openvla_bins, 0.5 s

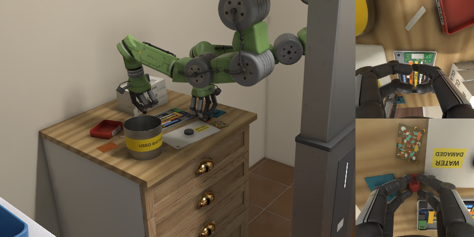R 104 -11 1734, 6 91 42, -75 31 -58, 7, tips 18 -12 145, 18 11 146, -18 12 146, -18 -13 146. L -125 -29 1666, 16 86 49, -64 -29 72, 0, tips 0 0 147, 18 -11 108, -18 -11 108, -18 11 108. Base. Camera 1628, -6 -91 -41

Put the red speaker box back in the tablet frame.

126 117 124 128 128 128 0 128 131 126 128 123 125 128 123 126 128 133 125 128 128 128 128 128 128 0 128 128 128 128 128 128 128 128 128 128 128 128 128 128 128
